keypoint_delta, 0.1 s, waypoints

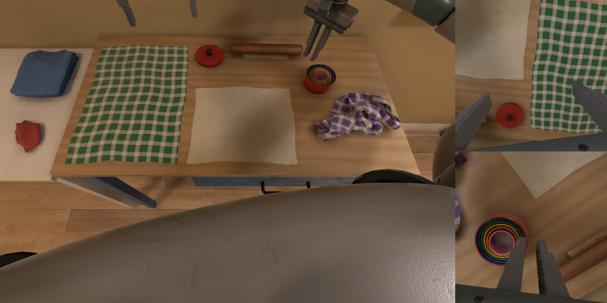R 279 516 584, 0 100 0, -71 0 70, 18. L -145 309 474, 0 100 0, -98 0 -22, 128. Base. Head -13 66. Camera 1471, 0 92 40, 100 0 0

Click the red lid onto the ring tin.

R424490524509500494494500508 L500500500501500500501500500 B500500500 E500497
